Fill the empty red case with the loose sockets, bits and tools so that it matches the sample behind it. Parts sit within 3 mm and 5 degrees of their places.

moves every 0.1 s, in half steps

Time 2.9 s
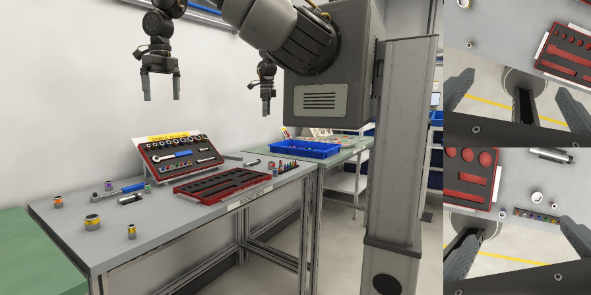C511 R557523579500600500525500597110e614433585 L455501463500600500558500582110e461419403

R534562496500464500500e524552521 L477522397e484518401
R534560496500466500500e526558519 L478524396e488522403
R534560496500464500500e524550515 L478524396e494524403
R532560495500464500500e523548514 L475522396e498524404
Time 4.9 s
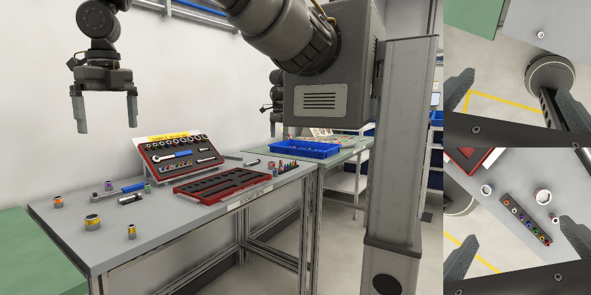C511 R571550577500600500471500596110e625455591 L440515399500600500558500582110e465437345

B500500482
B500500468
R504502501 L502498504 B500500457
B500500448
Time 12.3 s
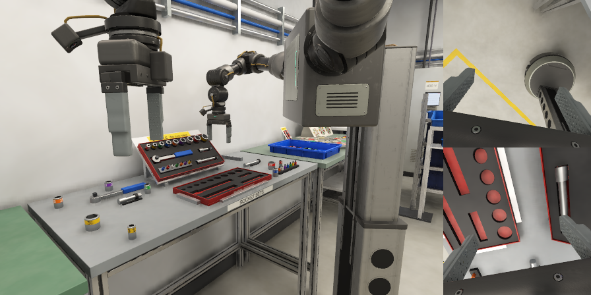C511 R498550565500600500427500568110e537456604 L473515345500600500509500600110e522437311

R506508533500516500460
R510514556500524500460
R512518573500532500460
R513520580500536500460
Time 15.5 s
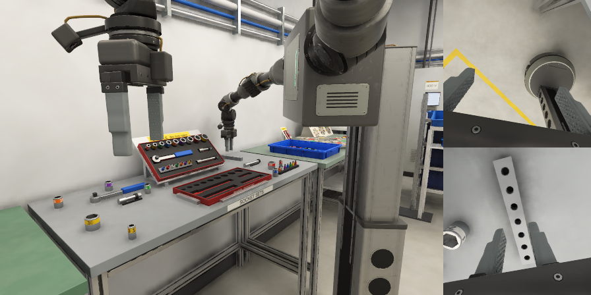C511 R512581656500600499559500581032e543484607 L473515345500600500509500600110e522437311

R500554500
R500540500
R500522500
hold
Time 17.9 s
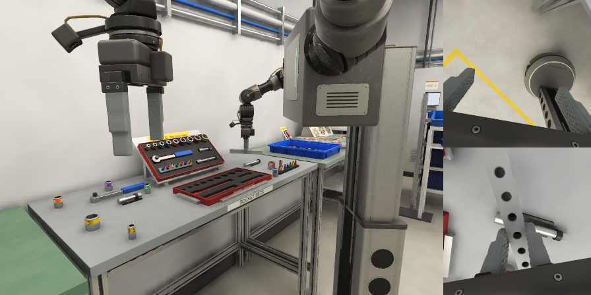C511 R535572611499600501518499598024e588474613 L474515345500600500509500600110e522437311

R497502381497470500500
R478502384497470500500
R467500384499470499500
R461500384499470499500
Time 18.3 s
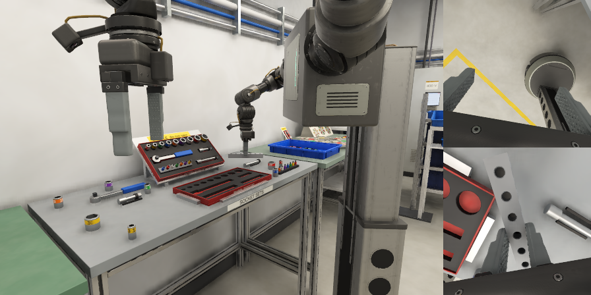C511 R530572587499600501497499600024e580475614 L474515345500600500509500600110e522437311

R461500386499470499500e390514498
R463500388499472501500e379510486
R461498389499472501500
R463500388499472501500
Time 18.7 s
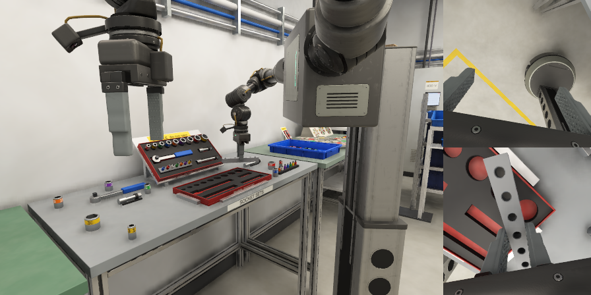C511 R522573564498600500476500597024e555477612 L474515345500600500509500600110e522437311

R463500388500472500500e349508451
R461500386500470500500e344506434
R460498388500470500500e351508417
R460498388499472501500e367512408
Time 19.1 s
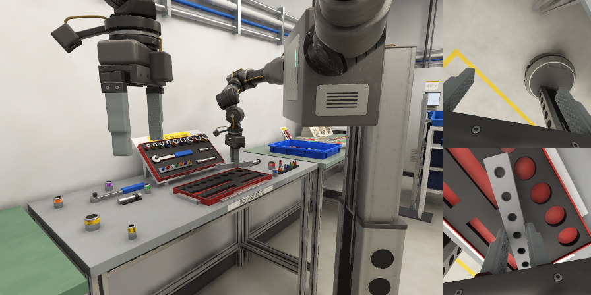C511 R514573541498600500456499590024e524479598 L473515345500600500509500600110e522437311

R461498389497472500500e381510400
R463500388497472500500e392508390
R463498388499472501500e400498385
R463498388499472501500e413494379
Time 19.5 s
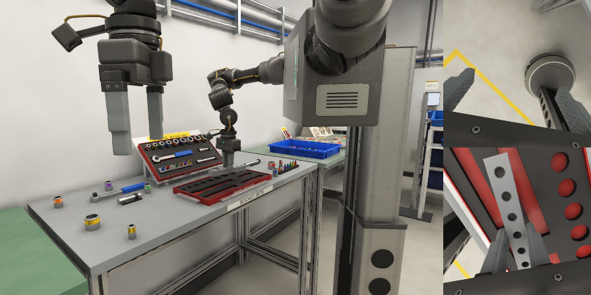C511 R506573517498600498439500579024e500480576 L473515345500600500509500600110e522437311

R462502394500472500500e429496386
R469520409500476500500
R476538430499482501500
R486546461499490501500
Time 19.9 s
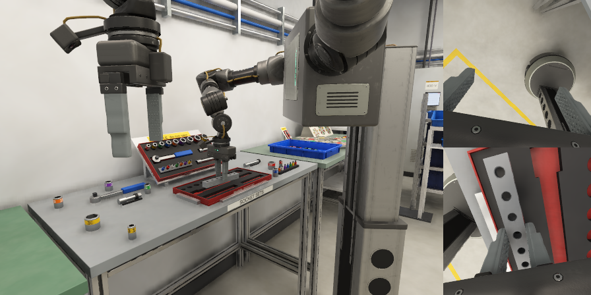C511 R500578500498600498428500569024e489483556 L473516345500600500509500600110e522437311

R494540487
R500526500
R501514501
hold
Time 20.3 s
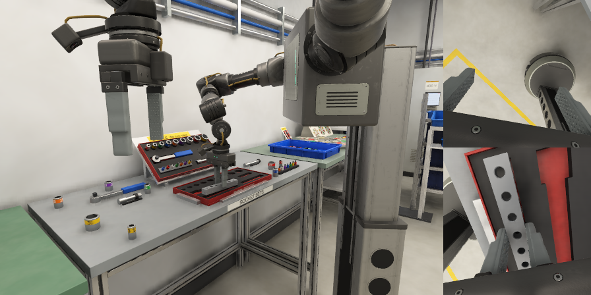C511 R499583499498600498427500569024e489489554 L473515345500600500509500600110e522437311

R500502500
hold
R501500501
hold
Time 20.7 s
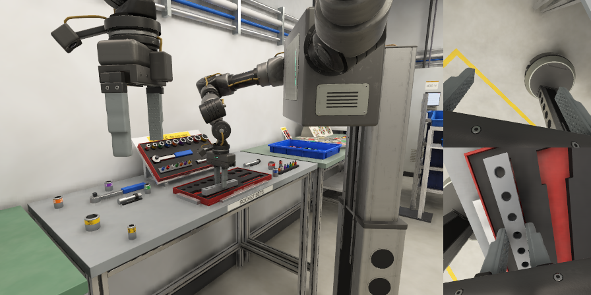C511 R499583499498600498427500569024e489489554 L473515345500600500509500600110e522437311

hold
hold
R500500500
R501504501
R501506501501500501500
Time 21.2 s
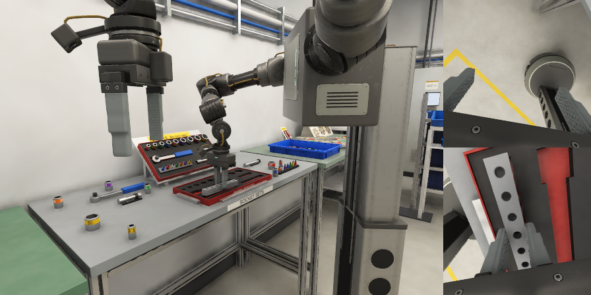C511 R499584499498600498427500569024e489489555 L473515345500600500509500600110e522437311

R501508501
R500508500
R501506501
R501506501
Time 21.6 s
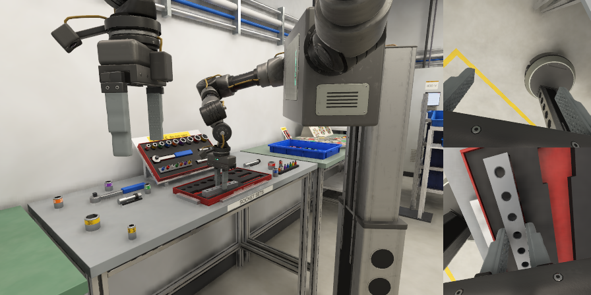C511 R500585499497600499427499568024e489491554 L473515345500600500509500600110e522437311

R501508501503500497500
R501510501
R500510500503500497500
R500508500
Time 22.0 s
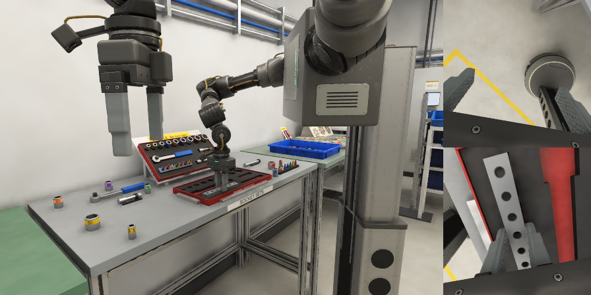C511 R500587500499600500427499569024e489492553 L473515345500600500509500600110e522437311

hold
R500502500
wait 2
R500502500500500500510
R500502500500500500508
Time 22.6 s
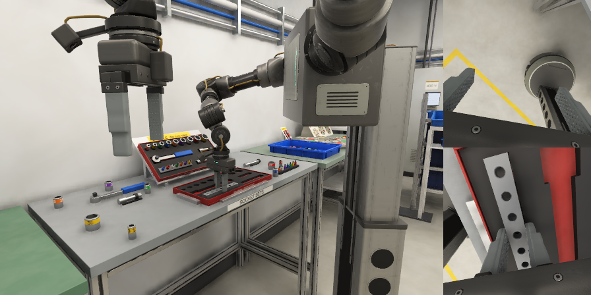C511 R500588500499600501427499569024e489492552 L473515345500600500509500600110e522437311

hold
hold
R500494500
R500478500
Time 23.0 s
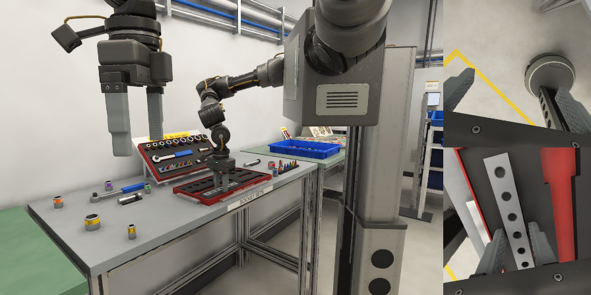C511 R500587500499600501427499568032e489492552 L473515345500600500509500600110e522437311

R503456506499500499500
R508430517e498442524
R517426539499502499504e507432543
R528454572500506500500
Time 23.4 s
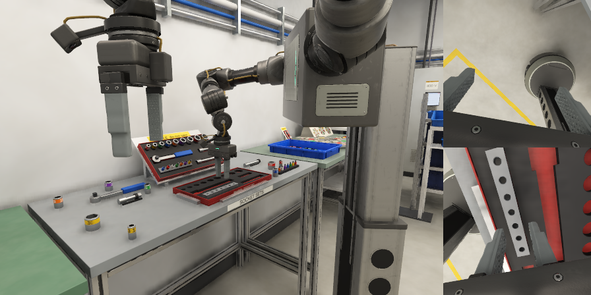C511 R502574505500600500428500569036e489482557 L473516345500600500509500600110e522437311

R538482598500506500500
R543496610500506500500
R543500610500506500500
R545502608500508500500
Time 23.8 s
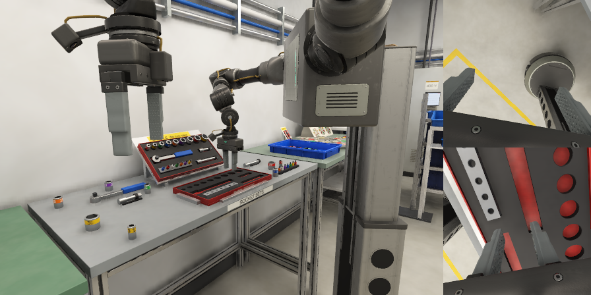C511 R510573527499600500431500573036e502480579 L473515346500600500509500600110e522437311

R545500605500508500500
R545500605501506499500e619490600
R548500605501506499500e628484589
R552500604500508500500
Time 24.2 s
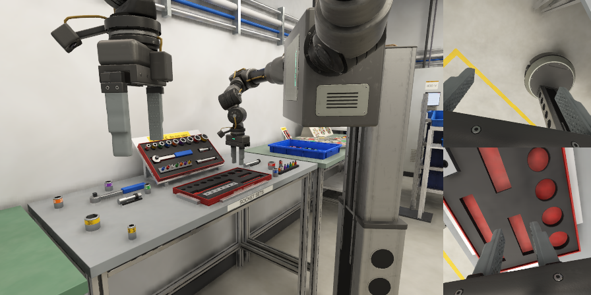C511 R520573549500600500435500576036e527478601 L473515345500600500509500600110e522437311

R559500600500508500500
R567500594500506500500
R573500588500506500500
R580500581501508499500
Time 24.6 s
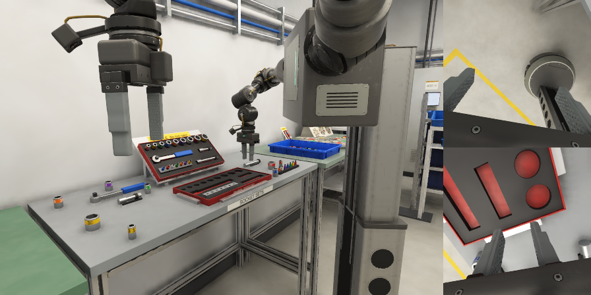C511 R534573568500600499439501579036e561477613 L473515345500600500509500600110e522437311

R586500576503508500500
R589500570501506501500
R592500568500506500500e662494479
R595500568500508500500e656496463
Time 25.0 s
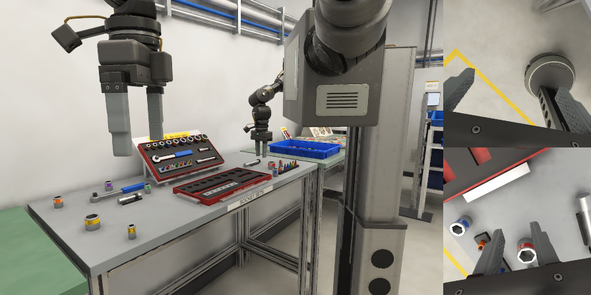C511 R553573583500600500443500582036e594475612 L473515345500600500509500600110e522437311

R595500568500508500500e645492454
R593500569501506499500e628490451
R590502566501506499500
R585512563500506500500
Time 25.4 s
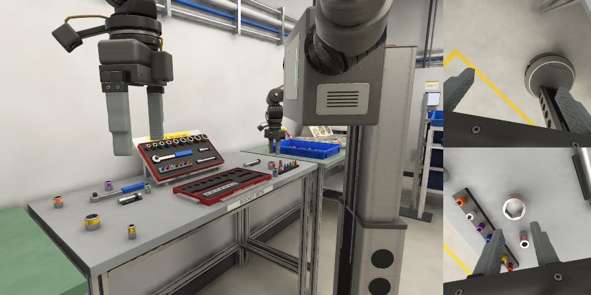C511 R572574597500600499447500585036e622473602 L474515345500600500509500600110e522437311

R571522551500506500500
R542532532e531512480
R516530515
R504518504
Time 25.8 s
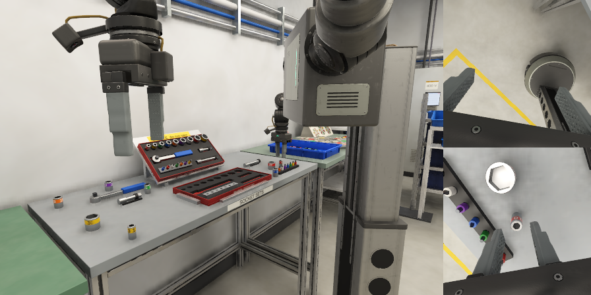C511 R580579602500600499449501586036e630475597 L474515345500600500509500600110e522437311

R500506500
hold
hold
R500514497
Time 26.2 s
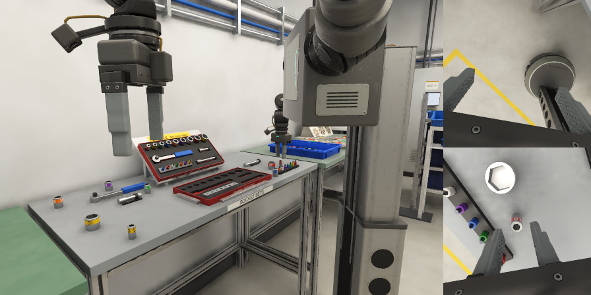C511 R580580602500600499449500586036e629475597 L473515345500600500509500600110e522437311

R500532497
R499540499
R500538500
R500524500503500500500
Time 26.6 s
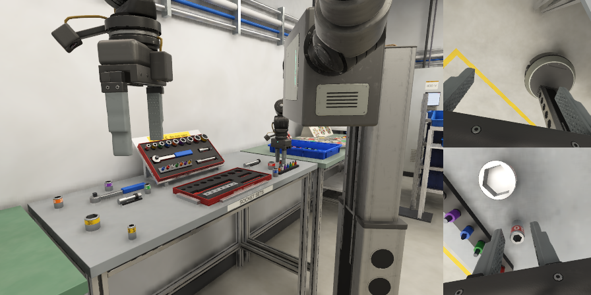C511 R580588602500600500449501586036e627478598 L473515345500600500509500600110e522437311

hold
hold
R500498500500502500472
hold
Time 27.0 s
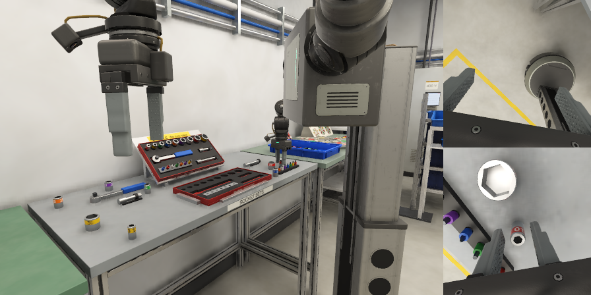C511 R580588602500600501449500586036e627479598 L474515345500600500509500600110e522437311

hold
hold
hold
hold
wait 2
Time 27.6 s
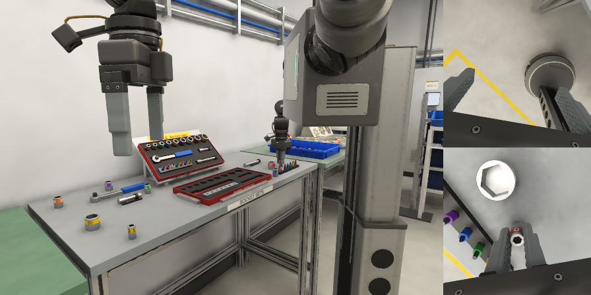C511 R580588602500600501449500586017e627479598 L474515345500600500509500600110e522437311

R500484500
R499462499e515486492
R492434491500498500500
R480418481
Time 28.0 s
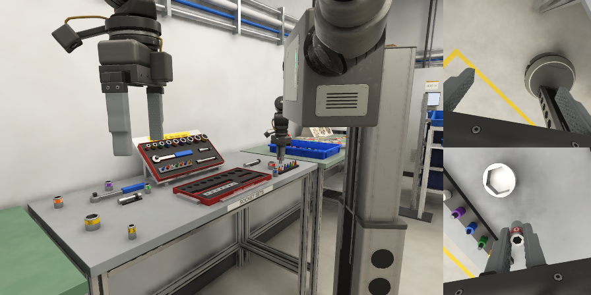C511 R579581602500600501449499586017e629476597 L474515346500600500509500600110e522437311

R454432461499496499500
R428460442499494499500
R410486431499494499500e406512554
R408498429500494500500
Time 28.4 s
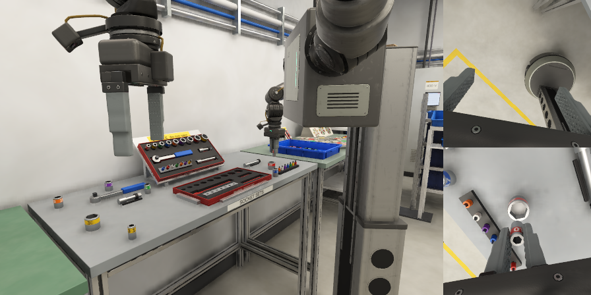C511 R567571591501600501446500584017e618473604 L474515345500600500509500600110e522437311

R407500428499494501500
R411500424499494501500
R411498424499494501500
R410498425500494500500
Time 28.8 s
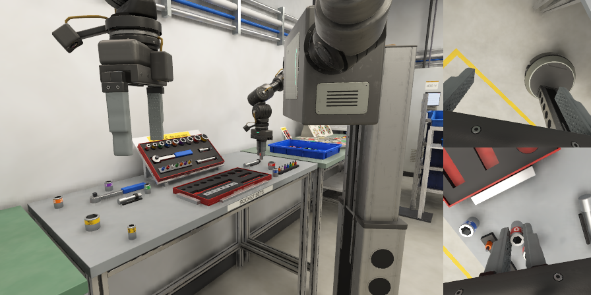C511 R548571576500600500443499582017e587474613 L474515345500600500509500600110e522437311

R408498427499492499500
R410500428499492499500
R411500427500494500500
R410498425500494500500
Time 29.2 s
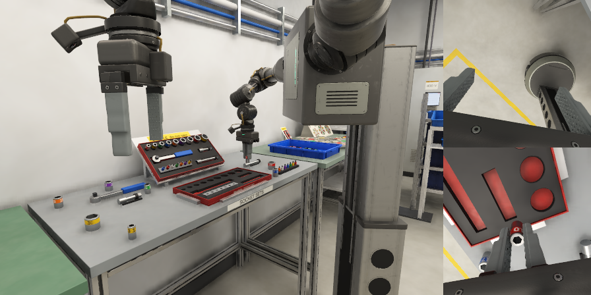C511 R529571561500600500439500579017e552476611 L473515345500600500509500600110e522437311

R410498425499494501500
R411498427499494501500
R410500425499494501500
R408500427500494500500
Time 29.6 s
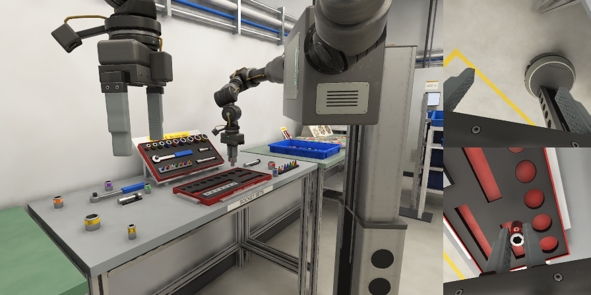C511 R510571546500600500435500576017e525478599 L473515345500600500509500600110e522437311

R410500428500494500500e400492426
R411498427500494500500e410492422
R411498427501494501500
R411498427499492501500
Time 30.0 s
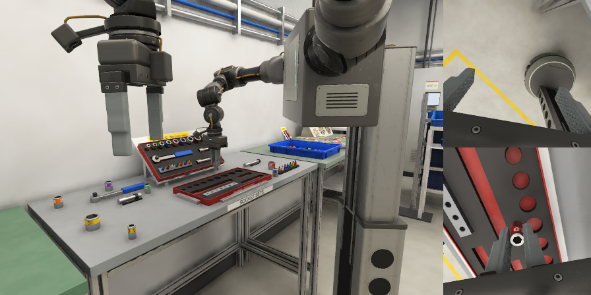C511 R491571530501600500432500573017e505477583 L473515345500600500509500600110e522437311

R413500428499492501500
R413500428499494501500
R410500428501494501500
R415504431501494501500e453500416
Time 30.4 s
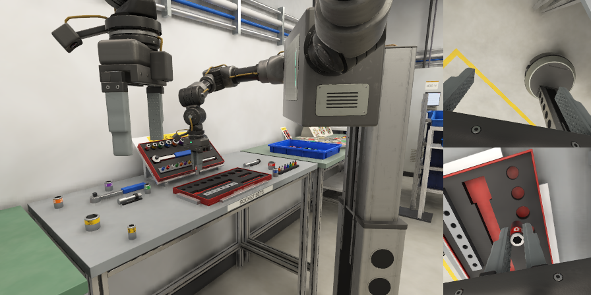C511 R473571516501600500428500570017e493477566 L473515345500600500509500600110e522437311

R429520440e462510423
R448540458499496501500e474526439
R474548480e487528465
R492542497e496528484
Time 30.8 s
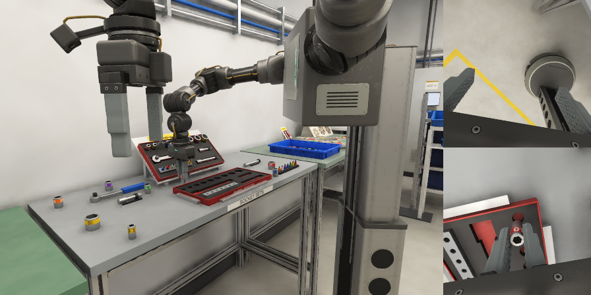C511 R462578506501600500426501568017e487481553 L473516345500600500509500600110e522437311

R500526503
R501512501
R501506501
hold
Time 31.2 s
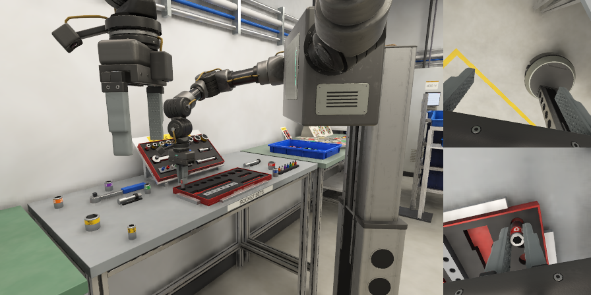C511 R462582506500600500426500568017e488484553 L473515345500600500509500600110e522437311

R500502500
hold
hold
hold
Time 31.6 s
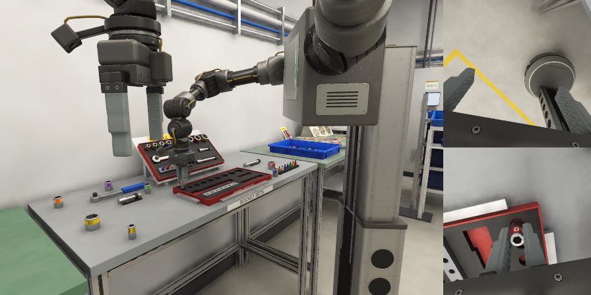C511 R462582506500600500426500568017e488484553 L473515345500600500509500600110e522437311

hold
R500502500
R500510500
R500516500
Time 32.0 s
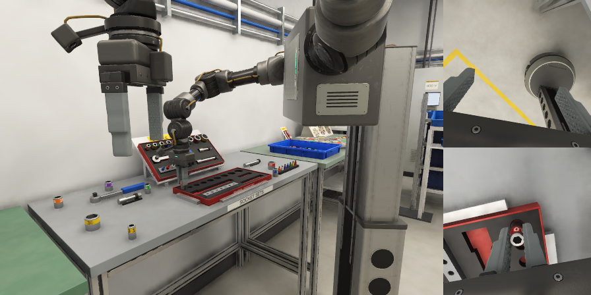C511 R462583506500600500426500568017e488485553 L473515345500600500509500600110e522437311

R501516501
R501514501501500501510
R500508500501500501509
hold
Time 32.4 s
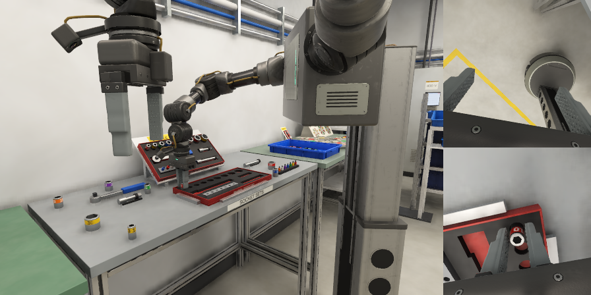C511 R461586506500600500426500568026e488487552 L473515345500600500509500600110e522437311

hold
R501496501
R501482501
R503464503
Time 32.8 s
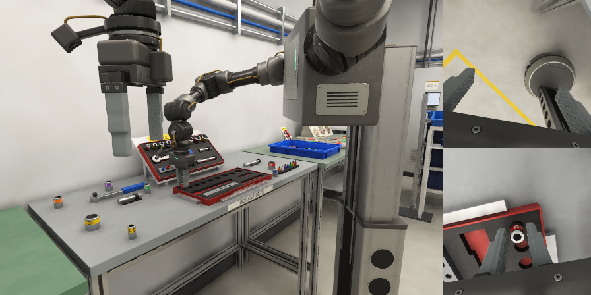C511 R462583506500600500426500568026e488486553 L473515345500600500509500600110e522437311

R513444518
R529436538500500500526
R548454567e532462576
R561482588e546478588
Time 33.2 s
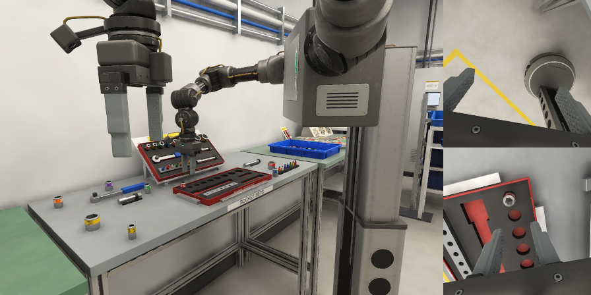C511 R469573516499600500426499568044e491478563 L473516345500600500509500600110e522437311

R568498595
R568500595
R569502594
R569500594500502497500
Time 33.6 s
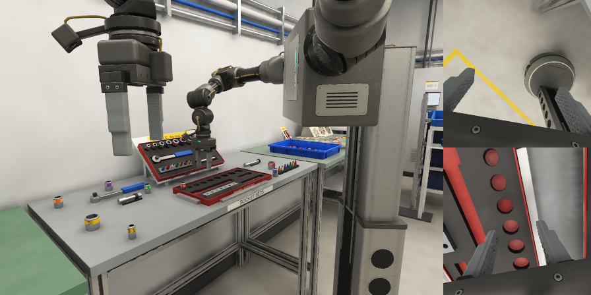C511 R483573536499600500426499568052e505477582 L473515345500600500509500600110e522437311

R569500594
R569500594e590488578
R568500595
R568500595500500500500
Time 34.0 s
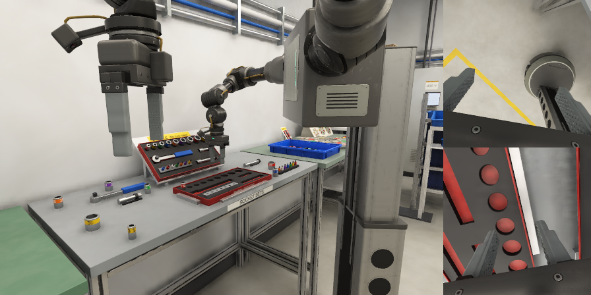C511 R497573555500600500427500568052e523476599 L473515345500600500509500600110e522437311

R568500595
R568500592
R566500596
R564500599
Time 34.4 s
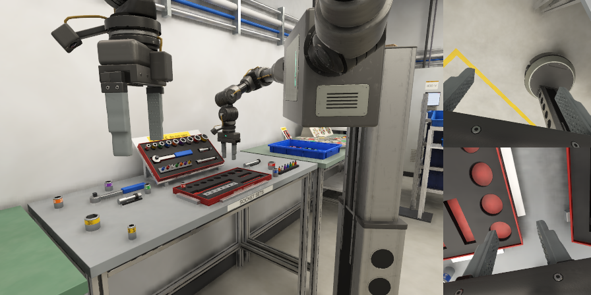C511 R511573575500600500427500568052e548476610 L473515345500600500509500600110e522437311

R549500604
R533500608
R511500612
R488500614
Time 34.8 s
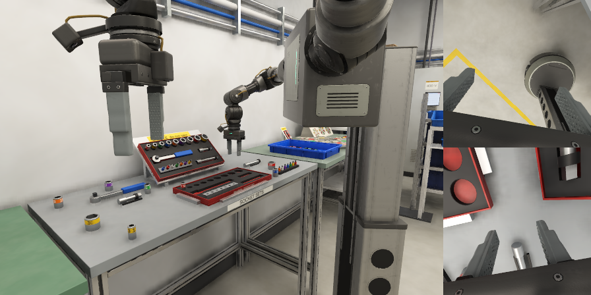C511 R517573598500600499427500568052e567475613 L474515345500600500509500600110e522437311

R464500609
R449500604e460492498
R439500599503502500500
R435500598
